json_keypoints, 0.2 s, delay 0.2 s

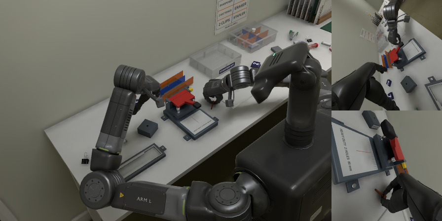R 521 -195 18, 18 -29 -94, 84 54 0, 3, tips 15 32 124, 16 56 126, 6 44 68, -10 41 61, -21 40 55. L 534 131 197, 33 9 -94, -26 96 0, 96, tips 15 13 123, 24 -104 125, 6 -106 126, -10 -40 66, -21 -39 60. Base. Camera -125 517 869, 59 -42 -69, -61 -79 -5
{"right": {"points": [499.8, -160.4, 130.8, 511.8, -201.2, 18.0, 531.0, -189.0, 17.9], "thumb": [15.2, 32.1, 124.2], "index": [16.2, 56.3, 126.1], "middle": [6.4, 43.5, 68.1], "ring": [-10.0, 40.8, 60.8], "little": [-21.0, 40.4, 55.3]}, "left": {"points": [494.7, 120.1, 309.6, 518.4, 187.0, 196.8, 549.0, 75.1, 196.5], "thumb": [14.7, 12.8, 122.7], "index": [23.7, -103.7, 125.0], "middle": [5.8, -105.7, 125.5], "ring": [-10.0, -40.4, 66.0], "little": [-21.1, -38.9, 59.5]}, "base": [0.0, 0.0, 0.000]}

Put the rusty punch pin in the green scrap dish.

{"right": {"points": [496.4, -184.3, 208.4, 510.6, -224.8, 95.9, 527.8, -213.7, 95.9], "thumb": [16.2, 38.0, 123.3], "index": [17.0, 50.9, 124.7], "middle": [6.5, 43.4, 68.3], "ring": [-10.0, 41.9, 59.8], "little": [-21.0, 40.4, 54.3]}, "left": {"points": [494.8, 119.9, 309.3, 518.5, 186.8, 196.4, 549.1, 75.0, 196.2], "thumb": [14.7, 12.8, 123.1], "index": [23.7, -105.0, 124.8], "middle": [5.8, -105.8, 125.5], "ring": [-10.1, -40.3, 65.7], "little": [-20.8, -39.0, 59.7]}, "base": [0.1, -0.1, 0.000]}
